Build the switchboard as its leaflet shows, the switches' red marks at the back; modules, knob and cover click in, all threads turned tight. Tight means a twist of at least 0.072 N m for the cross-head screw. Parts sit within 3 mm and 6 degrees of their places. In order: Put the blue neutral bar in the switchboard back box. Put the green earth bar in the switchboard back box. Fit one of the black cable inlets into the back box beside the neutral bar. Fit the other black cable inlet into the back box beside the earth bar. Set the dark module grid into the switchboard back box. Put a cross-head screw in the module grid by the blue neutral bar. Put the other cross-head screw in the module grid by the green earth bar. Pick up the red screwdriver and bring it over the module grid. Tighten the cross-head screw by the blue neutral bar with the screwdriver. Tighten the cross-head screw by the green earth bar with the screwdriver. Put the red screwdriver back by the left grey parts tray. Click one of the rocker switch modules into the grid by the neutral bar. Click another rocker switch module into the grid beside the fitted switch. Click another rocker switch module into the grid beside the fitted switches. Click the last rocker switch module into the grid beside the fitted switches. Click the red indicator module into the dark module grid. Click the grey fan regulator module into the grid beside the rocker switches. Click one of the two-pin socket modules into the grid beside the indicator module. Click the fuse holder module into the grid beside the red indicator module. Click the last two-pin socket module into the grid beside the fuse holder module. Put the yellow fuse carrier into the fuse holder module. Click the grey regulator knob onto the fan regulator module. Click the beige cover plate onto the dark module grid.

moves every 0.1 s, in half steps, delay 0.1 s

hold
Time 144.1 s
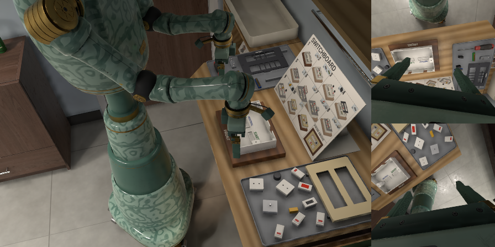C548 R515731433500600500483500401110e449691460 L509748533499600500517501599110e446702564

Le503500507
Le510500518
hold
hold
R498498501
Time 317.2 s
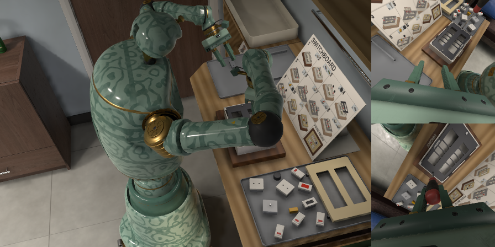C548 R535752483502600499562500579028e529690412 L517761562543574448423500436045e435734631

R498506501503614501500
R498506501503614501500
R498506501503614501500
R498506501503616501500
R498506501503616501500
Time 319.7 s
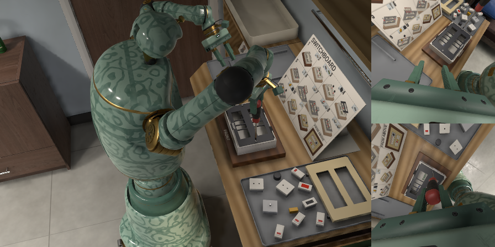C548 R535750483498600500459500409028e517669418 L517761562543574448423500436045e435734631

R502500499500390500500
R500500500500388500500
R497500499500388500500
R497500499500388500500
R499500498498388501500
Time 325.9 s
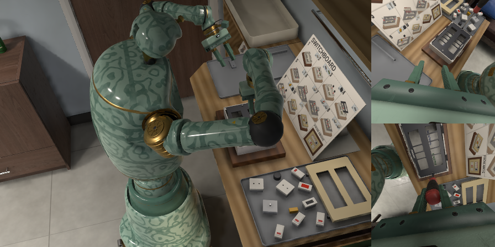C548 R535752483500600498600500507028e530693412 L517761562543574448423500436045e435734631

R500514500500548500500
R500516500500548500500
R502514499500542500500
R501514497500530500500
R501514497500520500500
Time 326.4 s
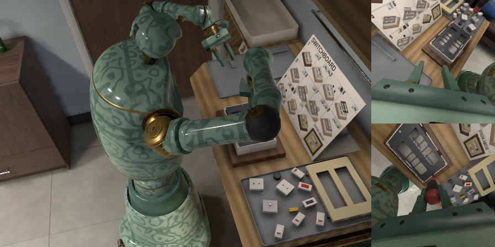C548 R535752483500600498595500470028e529689412 L517761562543574448423500436045e435734631

R502500499500494500500
hold
hold
hold
hold
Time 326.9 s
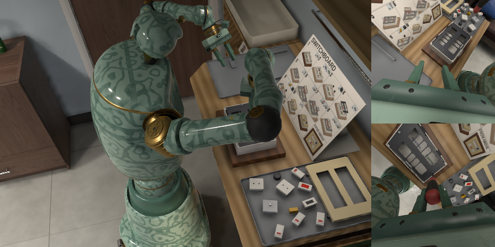C548 R535752483499600498596500473028e529689412 L517761562543574448423500436045e435734631

R500494500 L503496488500504500500
R500486500500502500500 L505492472500508500500
R499480503503506501500 L508484449500512500500
R497480508510512502500 L513476429500516500500
R495488519524532511500 L517472414500522500500
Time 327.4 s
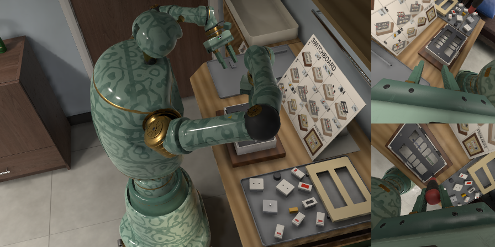C548 R535749484499600501595502468028e528687411 L519758552538574445418500443045e448743628

R491496530537552521500 L519470407500524500500
R489504540547568534500 L518470405502524499500
R487510547553576542500 L516468406502524499500
R488514549553574551500 L516470410500522500500
R491512545547566554500 L514474420499520498500
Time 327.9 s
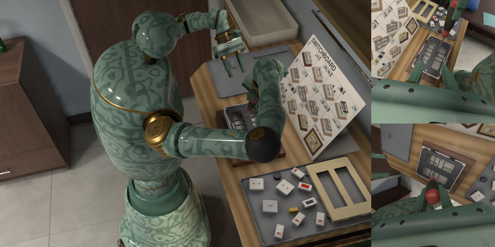C548 R533750494482587546555548431028e527700398 L524750527525575438407500462045e478746615

R493508534535550546500 L510480441499514498500
R493504520524532531500 L506486463498510501500
R496500511513516514500 L502494484
R499498503504504505500
L498500501499500498500
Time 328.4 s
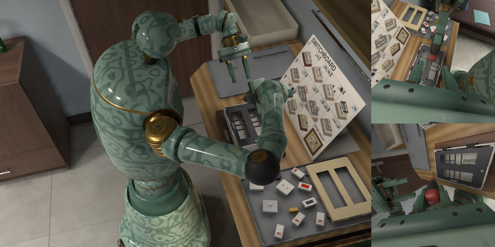C548 R532751499478571567522570432028e526708393 L526747518520574436405499470045e487744608

R500500500
L499500498
L501506493
L504516485
L509530475
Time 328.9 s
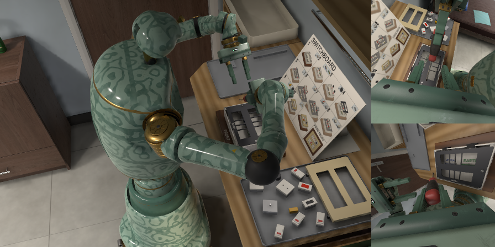C548 R532751499478571567522570432028e526708393 L526749517520574436405500470045e488746607

L512540467
L512544462
L509542461
L507532471
L505522481
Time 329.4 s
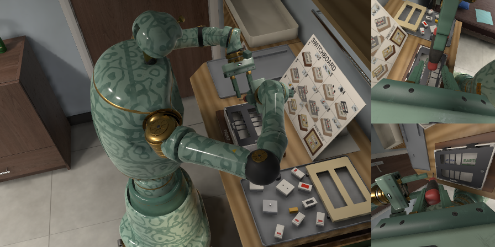C548 R532751499478571567522570432028e526708393 L529760507520574436405500470045e491754599

L502510490
hold
hold
L498500501500500500460
L498500501500500500460
L497500499500500500468
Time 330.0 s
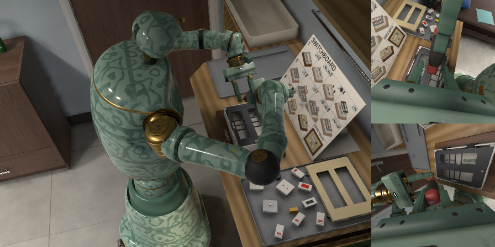C548 R532751499477571567522570432028e526709393 L530761506520574436405500470027e491755598

L497498499
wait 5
R498500501500502500527
hold
hold
hold
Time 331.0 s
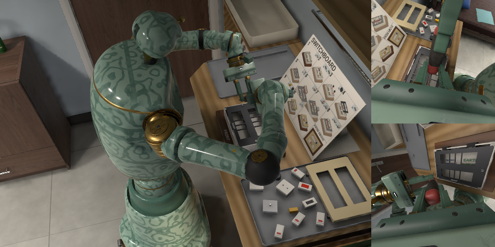C548 R532751499477571567522570432028e526708393 L529761506520574436405500470026e491755598

hold
hold
hold
hold
R502488490
R508474477
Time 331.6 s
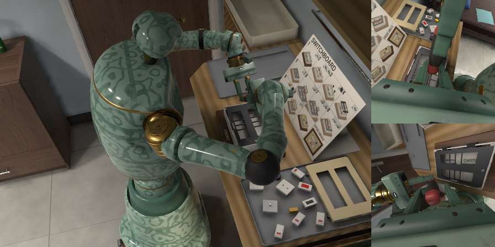C548 R532751499478571567521570432055e526708392 L529761506520574436405500470026e491755598

R513460460501496497500
R519456448501490491500 L499500503500498500500
R522472449499478478500e482494477 L497504514501488508500
R523496457499464468500e489502485 L492510532502476519500
R525518467499452457500e498508494 L487520560502458536500
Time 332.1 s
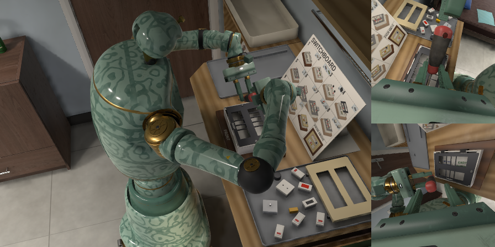C548 R537743488478573565536567436055e521708386 L529762508521575438407496464026e490754601

R523532473500444450500 L481526582502440549500
R522538475500440450500 L477532597502428556500
R526540474498438451500 L475536604505422557500
R528538473497438453500 L476536606507418556500
R523538473496438456500 L475534604507416551500
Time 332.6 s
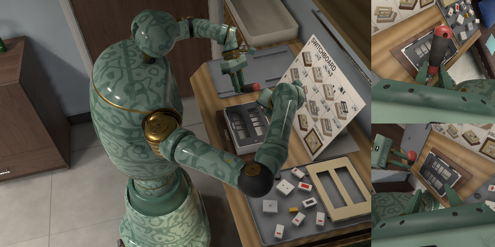C548 R544752480481582554587539471055e522713386 L524770532517586451454463419026e475744617

R523538473496436456500 L476532606508414549500
R524538474495434459500 L474532607509412546500
R526536474496432460500 L476534606511410541500
R526536474495432463500 L476534606513408536500
R525538472493430464500e507514506 L476532606514406533500
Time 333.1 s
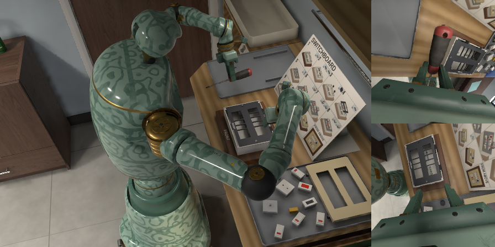C548 R550762473486590541596502529055e523719388 L518780560511595470543468415026e458735627

R525536472494430466500 L474532607515406530500
R524536474493428468500 L474532607516404526500
R526536474492428471500 L475532604516406522500
R525536472491428473500 L475534600518410516500
R525536472490428476500 L480538591518418512500
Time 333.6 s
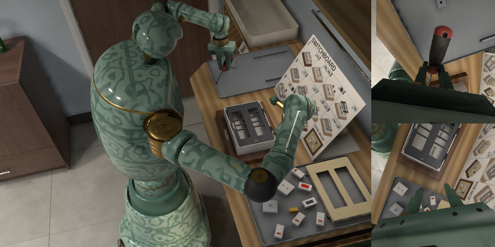C548 R557773466490596527555483582055e525725390 L511789588504599490598494479026e446731630

R525536472490426476500 L485548567515438509500
R526538474489424479500 L490558542509462505500
R525536472488424481500 L495564519505482502500
R525536472488426483500 L500564504
R525536472487426486500 L499550498
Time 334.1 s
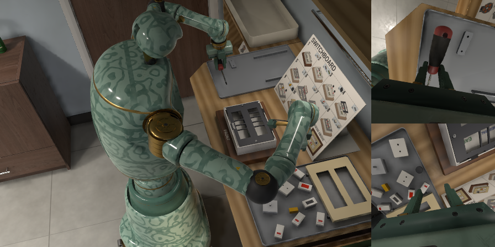C548 R564783458495599512486488598055e526731392 L509804601500600500598500520026e445734630

R524538474486428488500 L499530498
R519544479488438492500 L500512500
R514550483491452495500e499522507
R509546490494472496500 L499500498
R505534496498488496500
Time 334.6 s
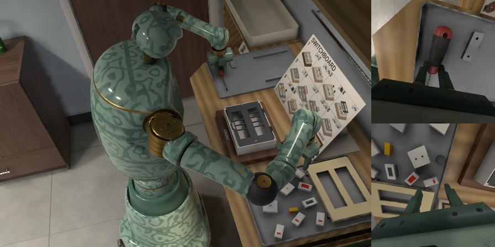C548 R570795453499600500436499577055e526738395 L509810601500600500598500519026e445736630

R500518500
hold
hold
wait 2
R497500499
L498502501
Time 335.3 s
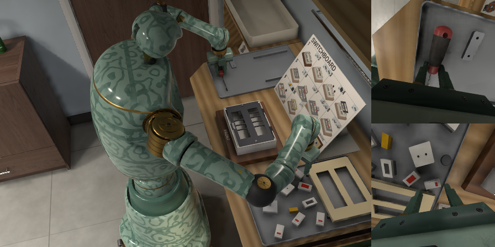C548 R570798452500600500434500575055e526739395 L509810601500600500598500519026e445736630

L498504501
L498506501
L500506500
L500500500
hold
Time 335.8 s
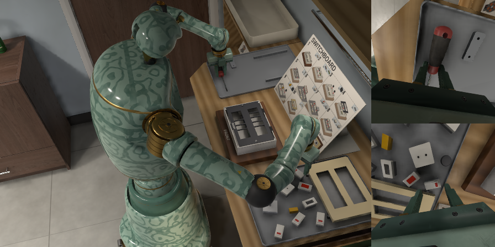C548 R570798452500600500434500575055e526739395 L509811601500600500598500519026e445736630

hold
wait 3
L500500500500500500518
hold
hold
L497498499
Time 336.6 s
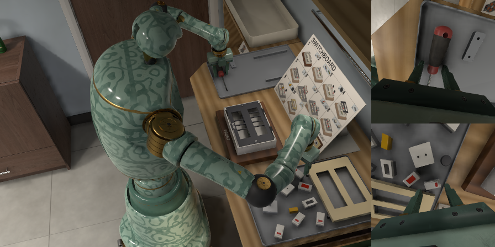C548 R570798452500600500434500575055e526739395 L509811601500600500598500519044e445736630

hold
hold
L500498500
L500488500
L500474500
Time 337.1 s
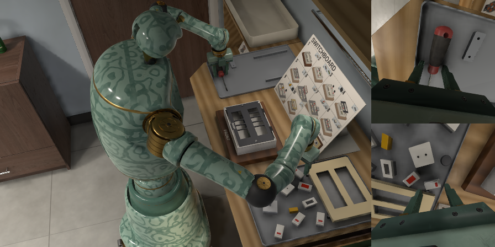C548 R570798452500600500434500575055e526739395 L509810601500600500598500519044e445736630

L497452499
L497434499
L498426501498500501500
L500428500
L500444500
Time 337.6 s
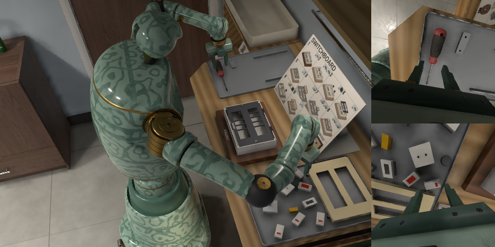C548 R570798452500600500434500575055e526739395 L508793601500600500598500519044e443730631

L500464500
L497484499
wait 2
L500500500
R500500500
R499510498
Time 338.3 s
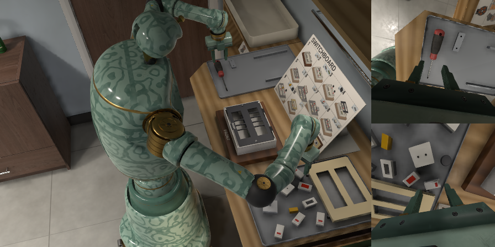C548 R570798452500600500434500575055e526739395 L508789601500600500598500519044e443729631

R499522498
R499532498499500503500
R501536497
R499530498
R500518500
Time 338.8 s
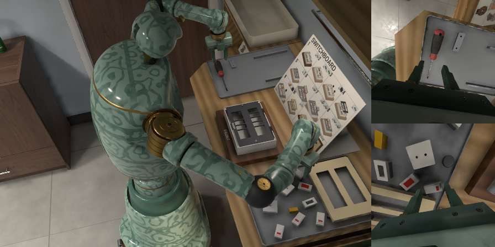C548 R570806452499600500434499575055e526743396 L508789601500600500598500519044e443729631

hold
hold
hold
R499500498500500500460
R499500498500500500460
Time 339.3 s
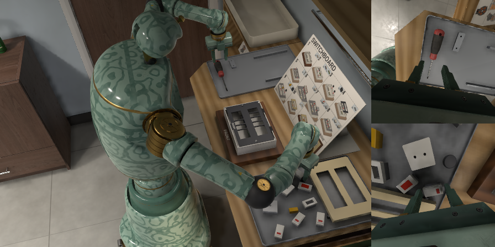C548 R570807452499600500434499575050e525743396 L508789601500600500598500519044e443729631

R497500499500500500490
R498500501500500500490
R500500500500500500490
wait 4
R500488500
R500476500
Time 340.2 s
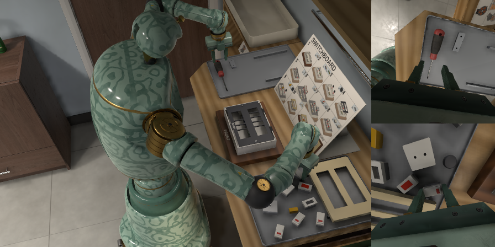C548 R570806452499600500434499575044e526743396 L508789601500600500598500519044e443729631

R498458501499502498500
R495442504499504498500
R489436520500516500500
R482440538500532500500
R471448560500552500500
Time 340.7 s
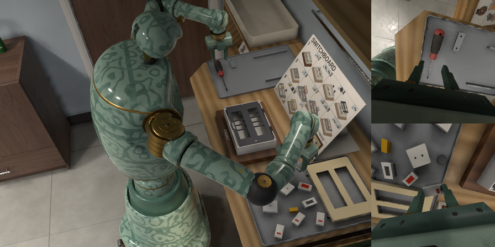C548 R568793456501600500444500583044e528736396 L508789601500600500598500519044e443729631

R462454578500566500500
R457462586501574502500
R457472588503576501500
R458484590502576499500
R458492590500576500500
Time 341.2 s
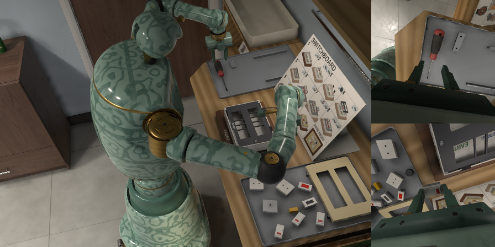C548 R558784479501600500507500600044e535727410 L508789601500600500598500519044e443729631

R458496590501576502500
R457498588502578499500
R456498589502578499500
R457498588502576499500
R457498588503576501500
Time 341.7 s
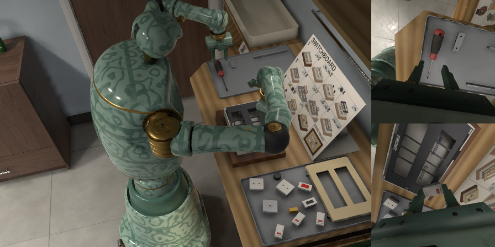C548 R546784503501600500570500571044e539720432 L508789601500600500598500519044e443729631

R457498588503574501500
R460500580502568499500
R467502569502560499500
R477504547502542499500
R487504525500524500500
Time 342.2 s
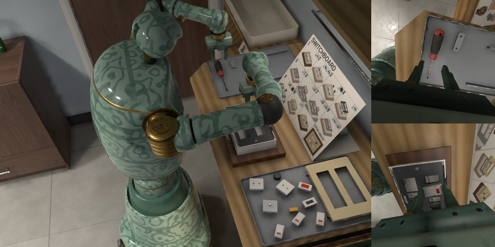C548 R537784522501600500598500522044e537715451 L508789601500600500598500519044e443729631

R493502509
hold
R500500500502500499500
hold
hold
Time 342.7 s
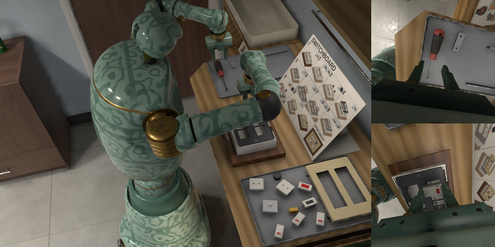C548 R537785524501600500598499517044e537715453 L508789601500600500598500519044e443729631

R499508498499500503500
R501518497
R502518499
R500510500
R499508498
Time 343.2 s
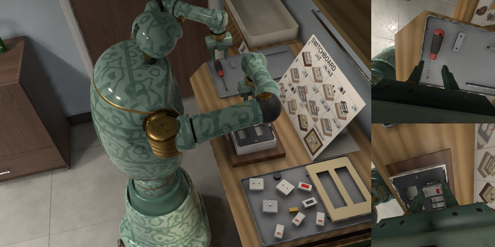C548 R537788524499600500598501517044e537718453 L508789601500600500598500519044e443729631

R499508498
R500506500
R499506498
hold
R499502498
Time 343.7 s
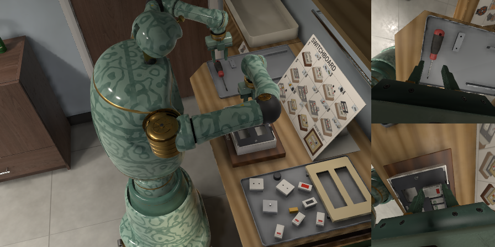C548 R537790524499600500598501517044e537719453 L508789601500600500598500519044e443729631

hold
R499500498
R499500498
R499508498
R499514498
R498520496
R498520496
R498520496
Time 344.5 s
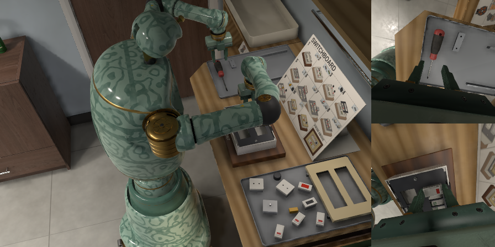C548 R537792524500600500598500517044e537721453 L508789601500600500598500519044e443729631

R498522496
hold
hold
R499506498
R498498496
hold
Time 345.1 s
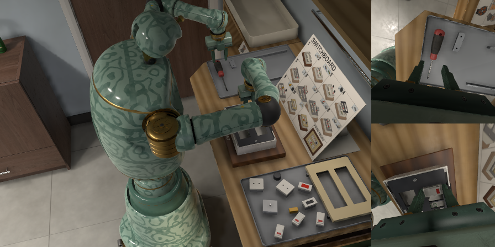C548 R537793524500600500598500517044e537721453 L508789601500600500598500519044e443729631

hold
hold
hold
R499498498500500500500
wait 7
R499498498500500500511
hold
